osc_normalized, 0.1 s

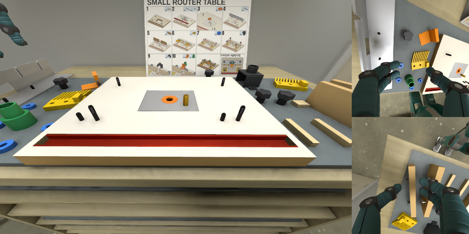R 364 -438 105, -1 1 -100, -36 93 1, 36, tips 0 -27 146, 12 26 147, -12 26 147. L 487 383 146, 5 -31 -95, 17 -93 31, 54, tips 0 42 146, 12 -30 147, -12 -30 147. Base. Head 0 38. Camera 189 0 180, 79 0 -62, 0 -100 0

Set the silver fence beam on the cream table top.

[0.000, 0.000, 0.000, 0.000, 0.000, 0.000, 0.43, 0.000, 0.000, 0.000, 0.000, 0.000, 0.000, 0.000, 0.000, 0.000, 0.020, 0.153, 0.002, -0.034, -0.005, -0.029, 0.46, 0.000, -0.026, 0.000, 0.000, 0.018, 0.000, 0.000, 0.018, 0.000, 0.000, 0.000, 0.000, 0.000, 0.000]
